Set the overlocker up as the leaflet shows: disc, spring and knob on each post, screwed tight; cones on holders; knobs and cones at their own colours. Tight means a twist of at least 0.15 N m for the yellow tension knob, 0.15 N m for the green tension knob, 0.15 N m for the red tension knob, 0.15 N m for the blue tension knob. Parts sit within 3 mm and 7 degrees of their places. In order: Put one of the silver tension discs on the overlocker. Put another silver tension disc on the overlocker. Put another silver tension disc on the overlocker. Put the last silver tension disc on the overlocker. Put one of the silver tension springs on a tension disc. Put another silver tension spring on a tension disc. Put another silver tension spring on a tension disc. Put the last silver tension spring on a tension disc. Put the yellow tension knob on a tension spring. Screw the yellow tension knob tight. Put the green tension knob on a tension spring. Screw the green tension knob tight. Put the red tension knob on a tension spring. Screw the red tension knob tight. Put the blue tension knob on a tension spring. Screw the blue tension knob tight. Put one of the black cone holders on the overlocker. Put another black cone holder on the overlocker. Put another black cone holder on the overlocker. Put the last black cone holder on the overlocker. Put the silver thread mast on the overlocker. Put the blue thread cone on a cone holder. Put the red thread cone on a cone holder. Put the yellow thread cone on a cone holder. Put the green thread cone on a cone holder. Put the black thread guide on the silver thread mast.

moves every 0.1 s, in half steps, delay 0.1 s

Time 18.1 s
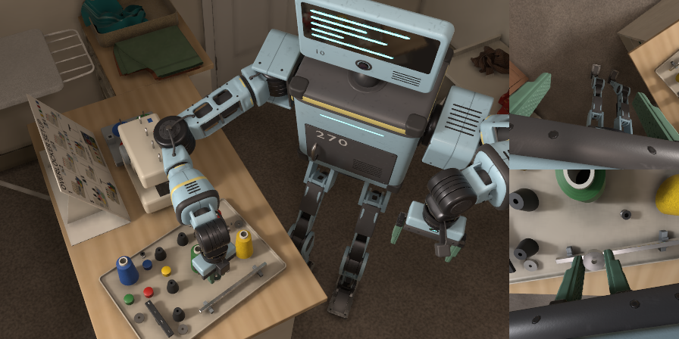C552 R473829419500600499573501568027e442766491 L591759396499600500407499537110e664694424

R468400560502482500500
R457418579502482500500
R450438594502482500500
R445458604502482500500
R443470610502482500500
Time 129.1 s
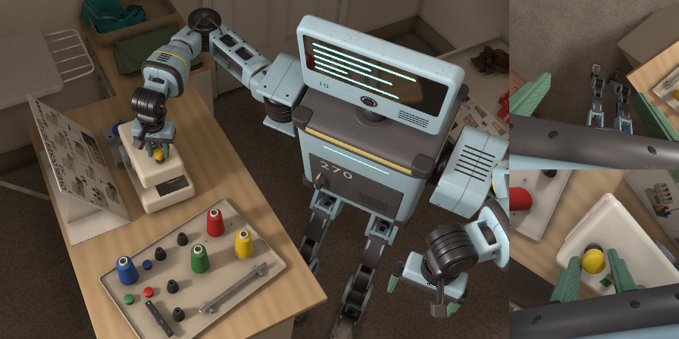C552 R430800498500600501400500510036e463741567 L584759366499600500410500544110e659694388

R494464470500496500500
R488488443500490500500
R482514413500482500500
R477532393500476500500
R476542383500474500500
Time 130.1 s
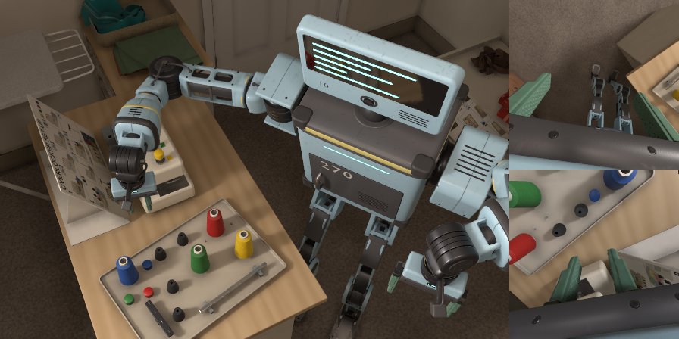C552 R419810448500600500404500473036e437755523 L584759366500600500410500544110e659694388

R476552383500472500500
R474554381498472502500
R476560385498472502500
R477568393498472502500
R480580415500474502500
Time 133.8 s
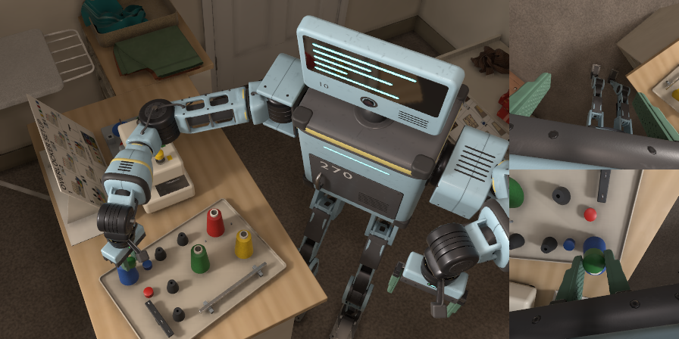C552 R417818422499600499452499412027e435760497 L584759366499600500410499544110e659694388

R517446609502454500500
R515450611502454500500
R514452613502454498500
R510454614502454498500
R508456616502454500500
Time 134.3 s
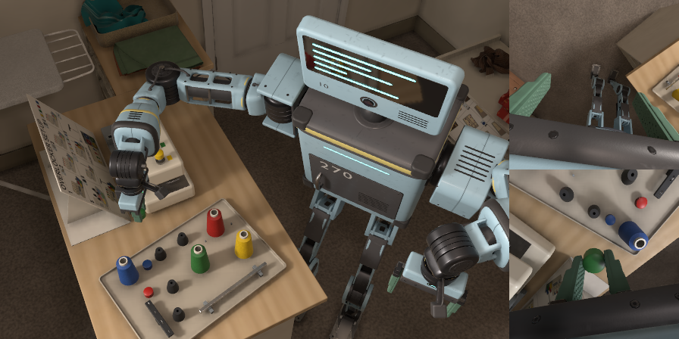C552 R422803451499600500492500400027e437752527 L584759366499600500410499544110e659694388

R506458616500454500500
R504460616500454498500
R502464618502456498500e560484594
R502468618502456500500e566486586
R502476616500456500500e572488581
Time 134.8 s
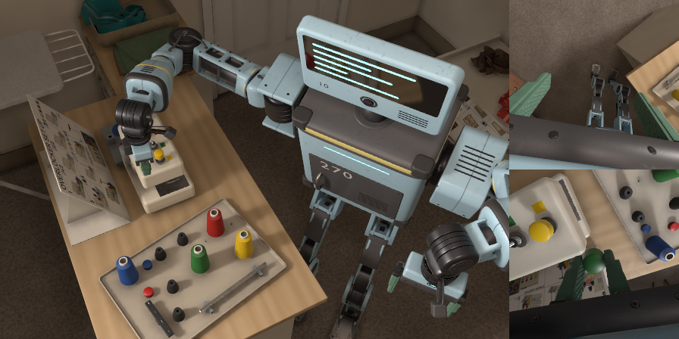C552 R423792482500600500534500406027e451746554 L584759366499600500410499544110e659694388

R499494610502458500500e573490573
R499510598502464500500e566494558
R498530566502474500500
R498536532500484500500
R499526510500492500500
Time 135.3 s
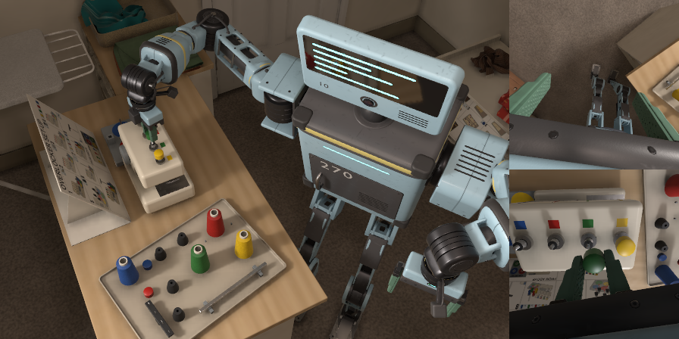C552 R423792509500600500564500423027e468744572 L584759366499600500410499544110e659694388

hold
hold
hold
R498508500
R496516500
R498516500
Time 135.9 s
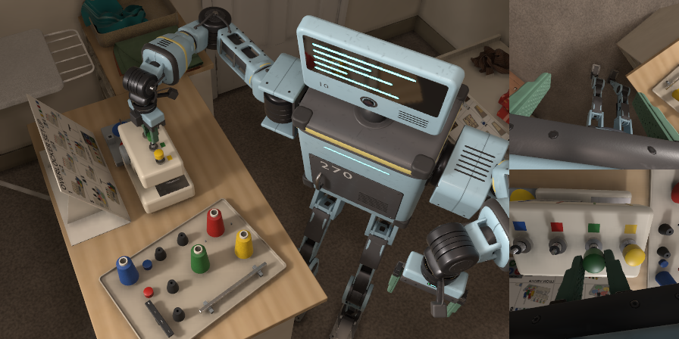C552 R423796510500600500566500425027e469743572 L584759366499600500410499544110e659694388

R500510500
R500508500
R500508500
hold
R500502500
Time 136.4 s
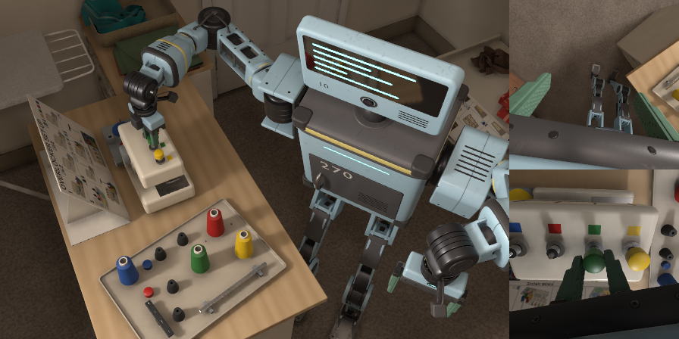C552 R423799510500600500566500425027e469743572 L584759366499600500410500544110e659694388

hold
hold
R500504500
R500506500500506500500
R500506500500540500500e498502498
R500504500500578500500
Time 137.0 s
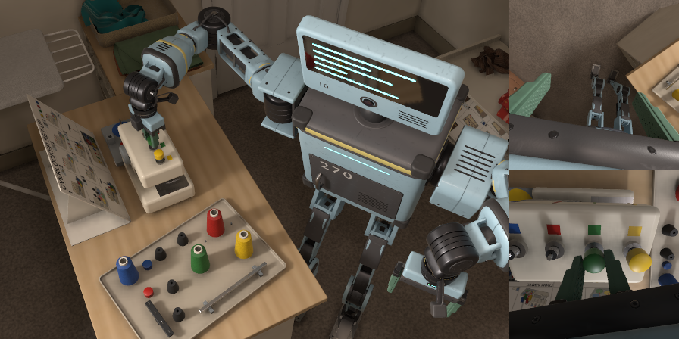C552 R423800510500600500565500424027e469743572 L584759366499600500410500544110e659694388

R500504500500596498500e498500498
R500502500500600498500
R500502500500602500500e502500502
R500502500498602500500
R500502500498600500500e502500502
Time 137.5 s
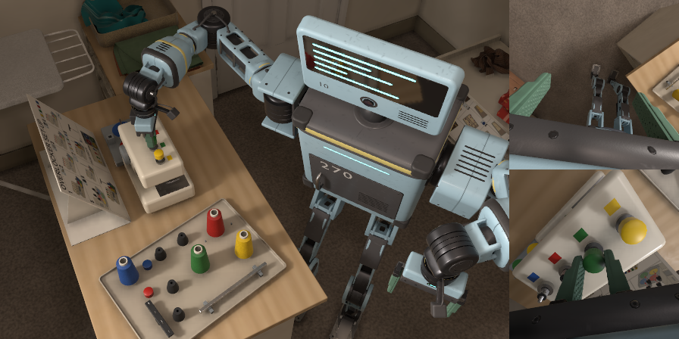C552 R423800510500600501479500402027e469743572 L584759366500600500410500544110e659695388

R500502500498600500500
R500502500498600500500e502498502
R500502500498600500500
R500502500498600500500e502498502
R500502500498600500500
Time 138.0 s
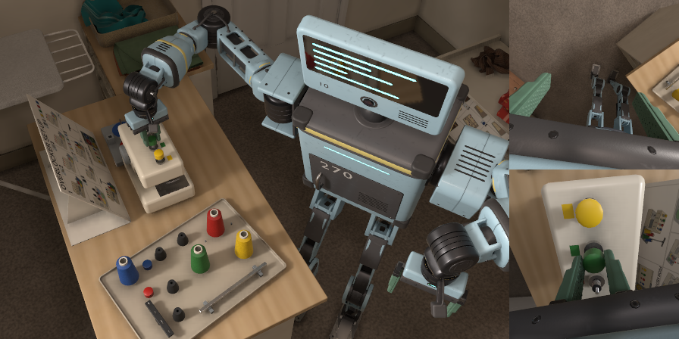C552 R423800510500600501413500450027e469742572 L584759366499600500410499544110e659694388

R500502500498600500500e502502502
R500502500498592500500
R500502500498558500500
R500502500500522500500
hold
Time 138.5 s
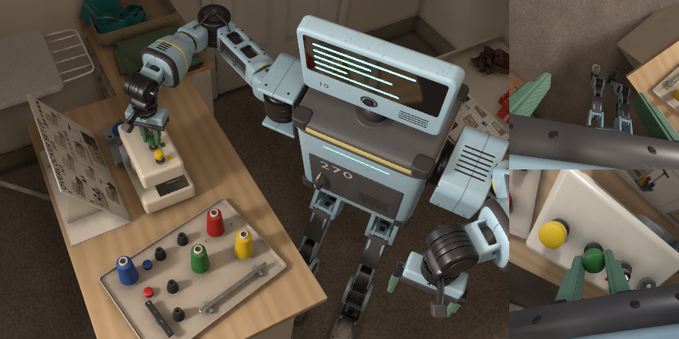C552 R423800510500600500404500528027e469741572 L584759366499600500410500544110e659694388

hold
R500502500500498500514
R500502500500498500509
hold
R500500500500500500500
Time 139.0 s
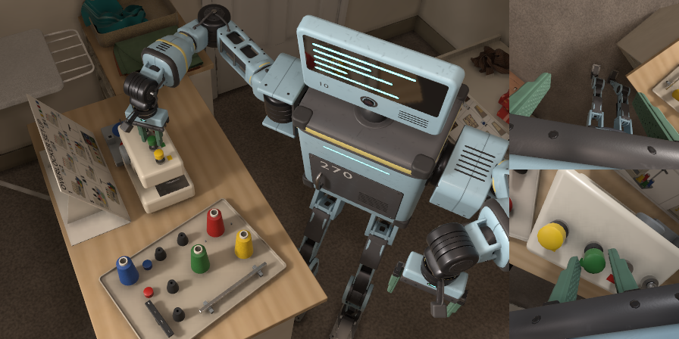C552 R423800510500600500404500529041e469741572 L584759366499600500410500544110e659694388

R500500500500492500500
R500500500500454500500
R500500500500414500500e500506500
R500500500500392500500
R500500500500388500500e500508502
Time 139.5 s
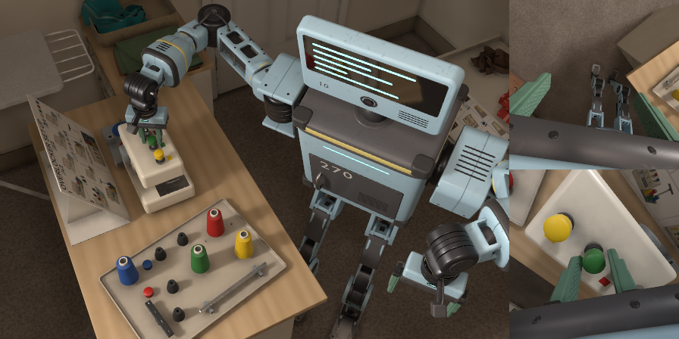C552 R423800511500600500401500487036e469742572 L584759366500600500410500544110e659695388

R500498500500388502500
R498500500500388502500
R500500500502390500500e498506500
R500500500502390500500
R500500500500388500500e500506500
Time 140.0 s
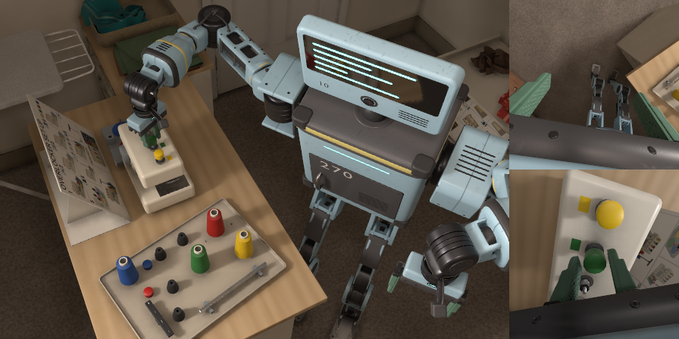C552 R423800511500600500452500413036e469742572 L584759366499600500410499544110e659694388

R500500500500388500500
R500500500500388500500e500506500
R500500500500388502500
R500500500500388502500e502502502
R500498500500390500500
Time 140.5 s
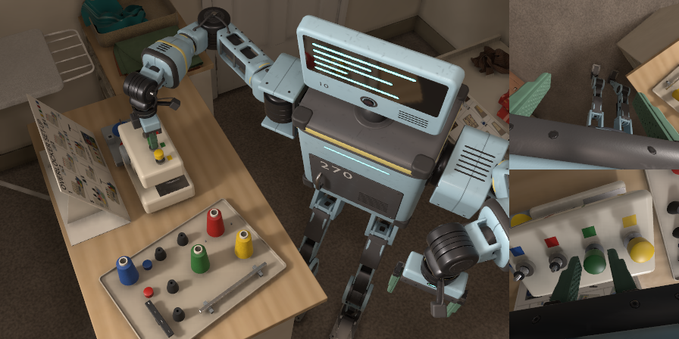C552 R423800510500600500551500414036e469743572 L584759366499600500410500544110e659694388

R500500500500390500500e498506498
R500500500500388500500
R500500500500388500500e500506500
R500500500500390500500
R500500500500388502500e500506500
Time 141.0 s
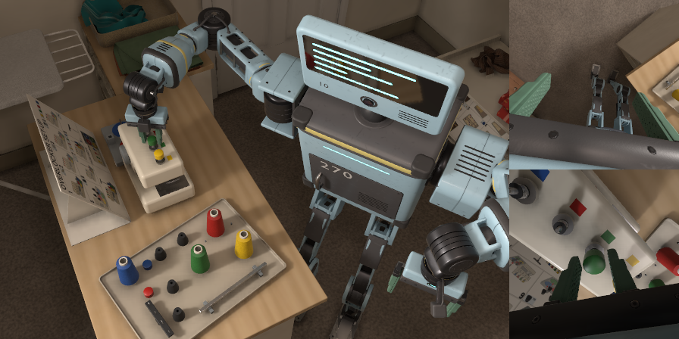C552 R423800510500600500600500510036e469744572 L584759366500600500410500544110e659694388

R500500500500388502500
R500500500502388500500e498504500
R500500500502390500500
R500500500500390500500e500504500
R500500500500388500500
